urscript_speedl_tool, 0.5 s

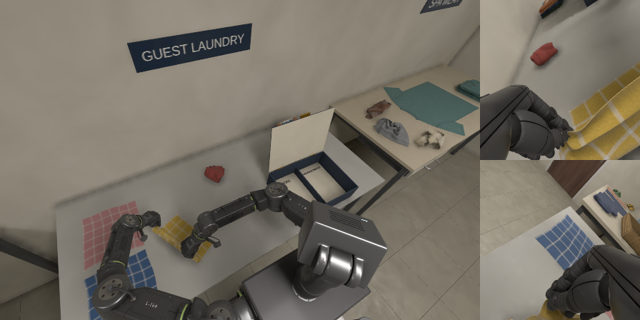R -155 978 279, 0 100 0, -81 0 -59, 0, tips 12 36 105, 19 43 106, 3 41 107, -10 38 102, -23 40 92. L -341 1002 415, 3 100 -1, -50 1 -87, 0, tips 12 -44 102, 19 -44 106, 3 -41 105, -11 -38 102, -23 -40 92. Base. Camera 1116, 4 77 64, 100 -5 0

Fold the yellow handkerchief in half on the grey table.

speedl(in_tool([0.007, 0.027, 0.026, 0.00, 0.00, 0.00]), a=5) # right
rq_move(255) # right
set_thumb([0.000, 0.000, 0.000]) # right
set_index([0.000, 0.000, 0.000]) # right
set_middle([0.000, 0.000, 0.000]) # right
set_ring([0.000, 0.000, 0.000]) # right
set_little([0.000, 0.000, 0.000]) # right
speedl(in_tool([-0.006, 0.031, 0.027, 0.00, 0.00, 0.00]), a=5) # left
rq_move(254) # left
set_thumb([0.000, 0.000, 0.000]) # left
set_index([0.000, 0.000, 0.000]) # left
set_middle([0.000, 0.000, 0.000]) # left
set_ring([0.000, 0.000, 0.000]) # left
set_little([0.000, 0.000, 0.000]) # left
set_base([0.000, 0.000, 0.000])
